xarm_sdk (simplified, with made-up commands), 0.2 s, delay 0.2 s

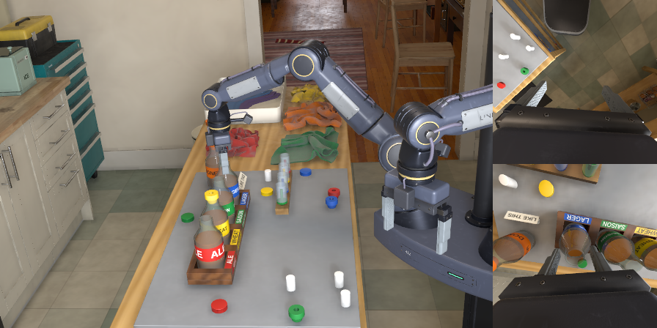R 300 -675 1030, 0 0 -100, 50 86 0, 58. L 429 119 1189, 0 0 -100, 0 100 0, 110. Base. Camera 1246 708 1829, -54 -72 -43, -77 63 -9
right.set_servo_cartesian([300.0, -674.9, 1029.6, 180.0, -0.1, 149.8])
right.set_gripper_position(449)
left.set_servo_cartesian([429.3, 119.3, 1188.8, 179.9, -0.1, -180.0])
left.set_gripper_position(850)
base.move(0.0, 0.0, 0.0)

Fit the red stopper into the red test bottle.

right.set_servo_cartesian([297.2, -672.5, 1052.2, 179.9, -0.1, 149.7])
left.set_servo_cartesian([429.3, 119.2, 1188.9, 180.0, 0.0, -180.0])
base.move(0.1, 0.1, 0.0)
